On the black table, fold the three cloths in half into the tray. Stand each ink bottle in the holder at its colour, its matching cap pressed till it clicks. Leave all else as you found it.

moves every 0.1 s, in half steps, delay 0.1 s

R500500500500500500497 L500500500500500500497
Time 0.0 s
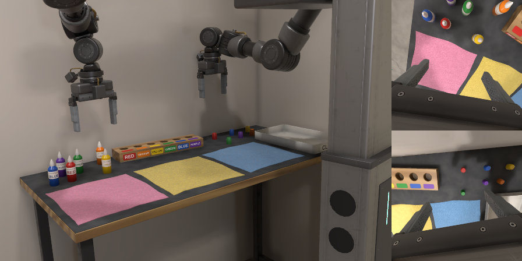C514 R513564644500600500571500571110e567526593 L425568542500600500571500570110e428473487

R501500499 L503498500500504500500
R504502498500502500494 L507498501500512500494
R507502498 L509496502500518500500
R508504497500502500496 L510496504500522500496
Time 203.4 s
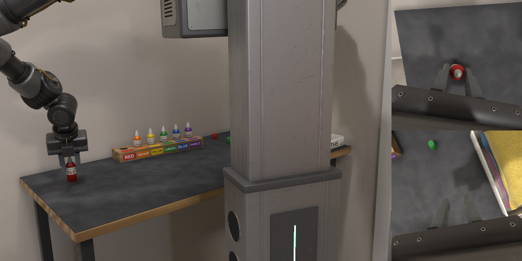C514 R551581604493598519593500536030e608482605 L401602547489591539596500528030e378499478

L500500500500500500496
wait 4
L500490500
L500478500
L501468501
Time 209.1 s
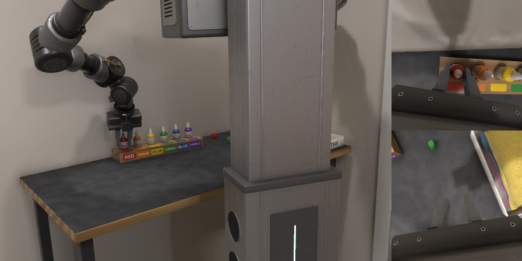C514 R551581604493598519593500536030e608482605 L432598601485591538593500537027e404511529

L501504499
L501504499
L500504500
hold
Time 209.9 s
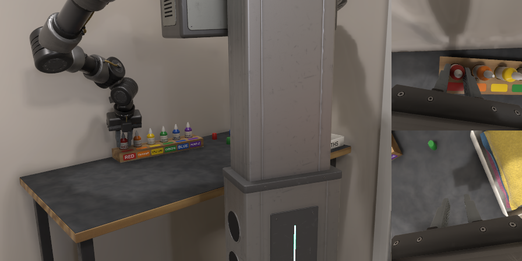C514 R551581604493598519593500536030e608482605 L432598601485591538593500537027e404512529

hold
hold
L500500500500500500511
hold
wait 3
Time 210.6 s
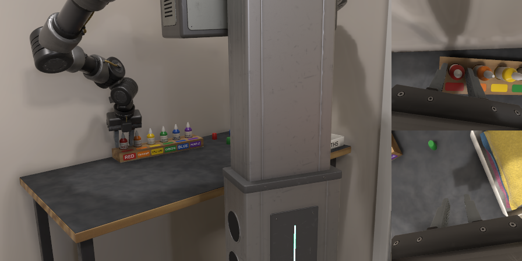C514 R551581604493598519593500536030e608482605 L432598601485591538593500537038e404512529

hold
L501490496
L504478490
L504468487
L505466486
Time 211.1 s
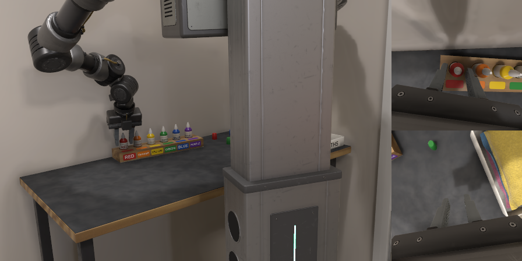C514 R551581604493598519593500536030e608482605 L432595600485591538593500537038e403511528

L506460484
L508456483
L506454478499504499500
L506458473497508500500
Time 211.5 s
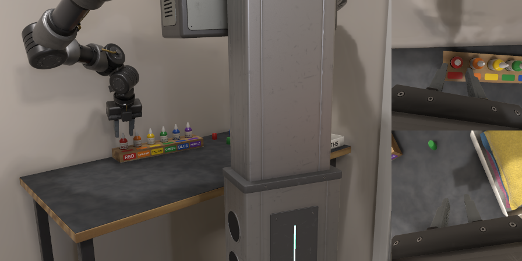C514 R551581604493598519593500536030e608482605 L434587596485591538593500536038e400509527

L503464464497518500500
L498468458499526501500
L498474455499532499500e459472462
L498482455499534499500
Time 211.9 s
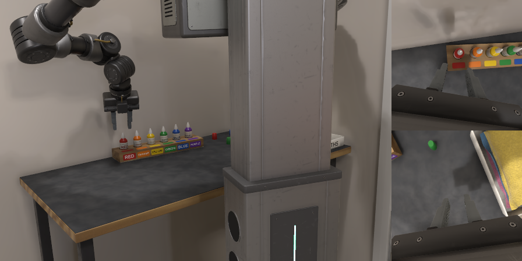C514 R551581604493598519593500536030e608482605 L434579589490592539597501523038e395505523

L500488459499532499500
L500494459497530500500
L500494462497528500500
L500494465499528499500
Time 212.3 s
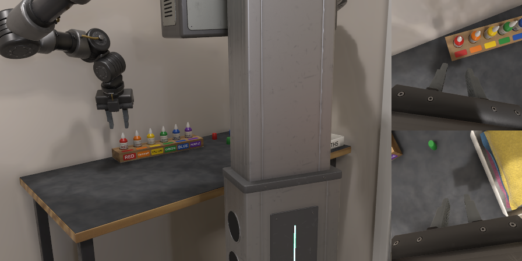C514 R551581604493598519593500536030e608482605 L434577580499592539600501500038e388501515

L499494466499526499500
L499496466500526500500
L500498470499524501500
L500498473497522500500
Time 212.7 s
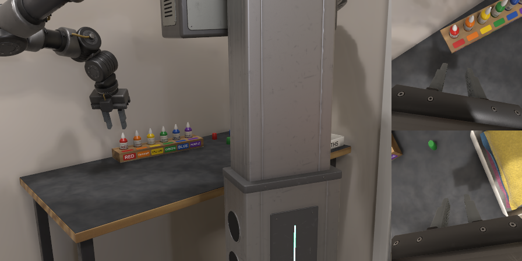C514 R551581604493598519593500536030e608482605 L433576573507592538598500481038e383498507

L500498479499520499500
L500498479499520499500
L501500482500516500500
L499500486500512500500
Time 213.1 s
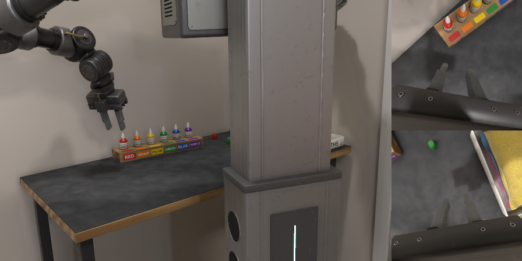C514 R551581604493598519593500536030e608482605 L433576568512593535594500467038e381497503

hold
L500500497
hold
hold
L500500500500502500500 B500500504
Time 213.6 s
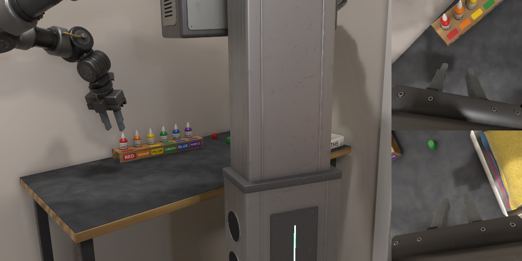C514 R551581604493598519593500536030e608482605 L434576567514593535593500463038e380496501

B500500515
L500500500500500500500 B500500530
L497500497 B500500545
R496498499 L496500496 B500500558
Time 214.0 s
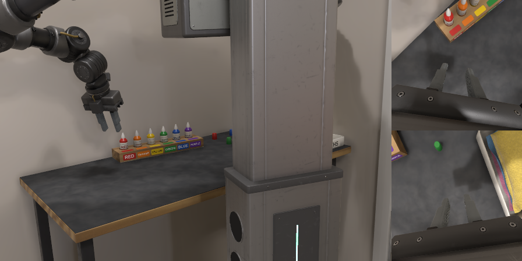C514 R546581605492598519591500541030e602482609 L430576563512593535594500467038e379496495

B500500565
R496498499 B500500569
B500500570
B500500566
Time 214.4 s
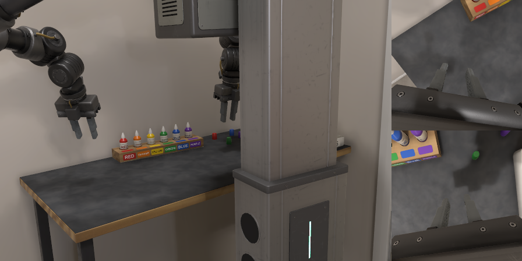C514 R521581605488598517582500557030e576482620 L415576541506593537599500486038e379496465

B500500557
B500500547
B500500534
R504502501 B500500519
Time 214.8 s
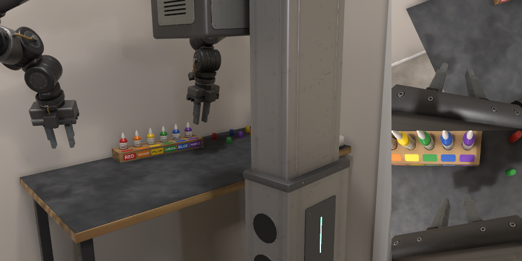C514 R498581601486598515571500571030e550482625 L406576519499593537600500503038e384496438

L503498503
R506500503
R503500503 L502500504
hold
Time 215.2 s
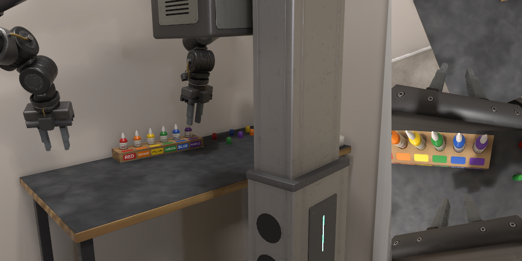C514 R495581600485598514568500573030e545482626 L405576515498593537600500507038e385496433

hold
hold
hold
hold
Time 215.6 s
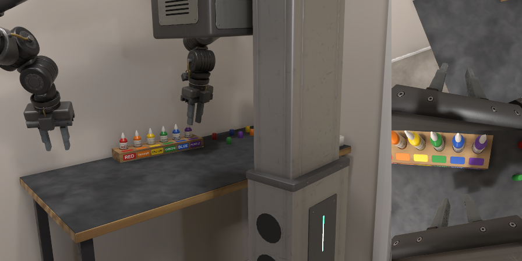C514 R495581600485598514568500573030e545482626 L405576516498593537600500507038e385496433

R505500507500500500503
R508500512501502501500
R514500518
R518500522501502501500
